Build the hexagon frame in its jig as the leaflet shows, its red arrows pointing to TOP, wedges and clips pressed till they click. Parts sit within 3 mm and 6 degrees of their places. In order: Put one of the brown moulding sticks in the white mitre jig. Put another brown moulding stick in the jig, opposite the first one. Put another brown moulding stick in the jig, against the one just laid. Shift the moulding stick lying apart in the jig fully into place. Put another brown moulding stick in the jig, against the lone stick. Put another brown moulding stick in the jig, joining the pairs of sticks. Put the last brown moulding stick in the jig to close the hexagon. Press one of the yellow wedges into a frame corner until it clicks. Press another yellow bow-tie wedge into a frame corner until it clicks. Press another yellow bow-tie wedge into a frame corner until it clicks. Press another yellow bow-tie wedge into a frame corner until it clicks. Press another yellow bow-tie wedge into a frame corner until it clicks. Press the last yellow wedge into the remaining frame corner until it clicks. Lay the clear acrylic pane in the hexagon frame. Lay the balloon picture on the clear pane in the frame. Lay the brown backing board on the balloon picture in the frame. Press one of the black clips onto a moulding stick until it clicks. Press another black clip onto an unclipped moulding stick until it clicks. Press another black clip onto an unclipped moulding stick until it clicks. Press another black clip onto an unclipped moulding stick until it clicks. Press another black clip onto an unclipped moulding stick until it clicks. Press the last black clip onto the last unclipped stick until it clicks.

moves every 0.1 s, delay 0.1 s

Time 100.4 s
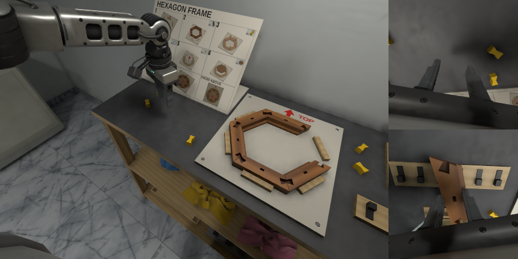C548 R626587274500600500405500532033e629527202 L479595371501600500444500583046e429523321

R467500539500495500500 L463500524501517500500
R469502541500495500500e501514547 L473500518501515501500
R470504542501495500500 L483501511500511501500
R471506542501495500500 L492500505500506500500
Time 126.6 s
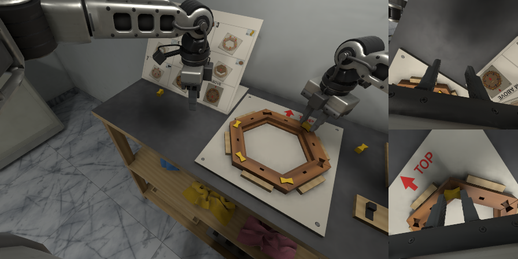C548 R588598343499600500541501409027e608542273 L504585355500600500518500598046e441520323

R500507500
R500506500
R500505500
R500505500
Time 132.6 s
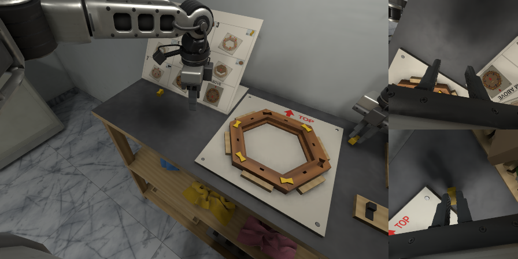C548 R623602335500600500545500411013e617541263 L505585355500600500518500598046e441520323

R475480485500489500500
R466488480500487500500
R460495476499486500500
R457500474499486501500
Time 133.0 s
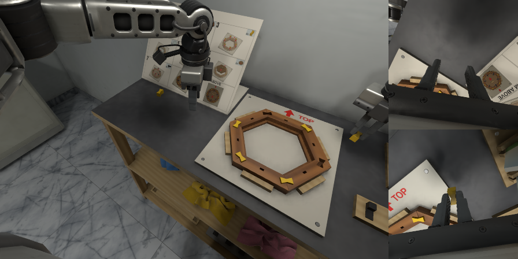C548 R615594330501600501556500417012e621539257 L504585355500600500518500598046e441520323

R457502475499486501500
R459505476499486501500
R463507479499486500500
R474507485500489500500
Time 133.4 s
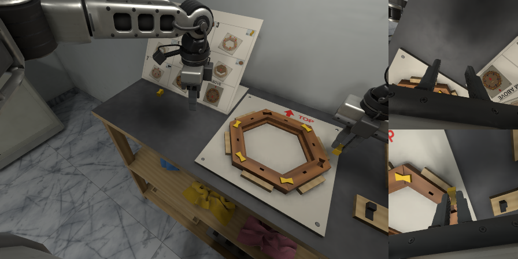C548 R595594318500600500574500433013e623540252 L505585355500600500518500598046e441520323

R484506491500493501500
R493503496500496501500
R498501499
R500500500
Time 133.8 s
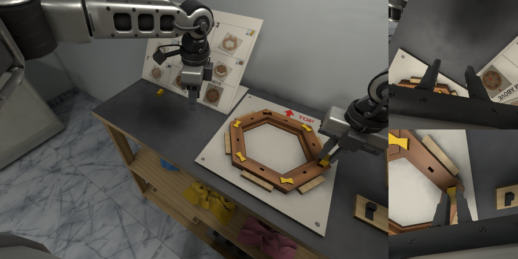C548 R587596314500600500582500442013e623541251 L505585355500600500518500598046e441520323

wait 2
R500501500
R500503500
R500504500
R500505500
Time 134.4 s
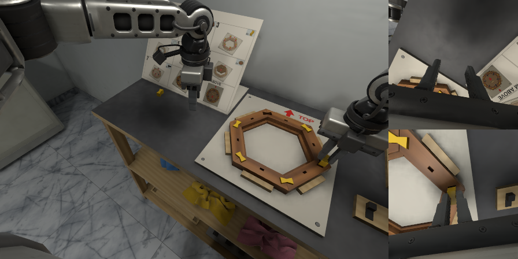C548 R586597314500600500582500443012e623541251 L505585355500600500518500598046e441520323

R500506500
R500506500
R500506500
R500509500
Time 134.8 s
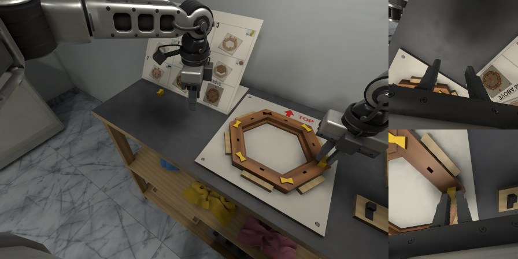C548 R587598314500600501582501443012e624542251 L505585356500600500518500598046e441520323

R500511500
R500513499
R500506500
R500509500
